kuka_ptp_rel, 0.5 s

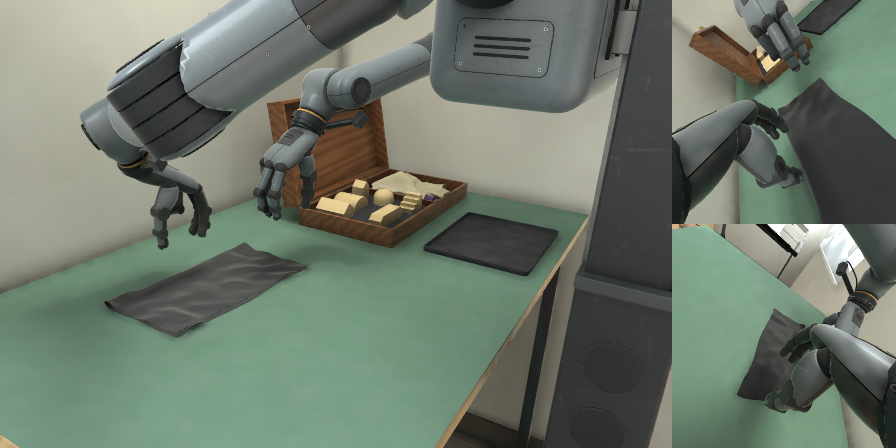R joints 44 59 -74 119 64 -39 -10, 442 -50 899, 0 -1 -100, 20 98 -1, 60, tips 17 8 124, 27 85 124, 6 85 124, -13 40 66. L joints 41 39 -51 82 87 -63 -59, 558 100 865, -1 2 -100, 2 100 2, 59, tips 17 -9 124, 27 -85 125, 6 -85 125, -13 -41 66. Torso joints 760. Base. Camera -128 745 1224, 48 -81 -34, -85 -52 4

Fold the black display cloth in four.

R: GRIP(59.5)
L: PTP_REL {A1 -0.68, A2 -1.14, A3 -0.22, A4 -1.36, A5 -0.06, A6 1.08, A7 -1.41}
L: GRIP(59.6)
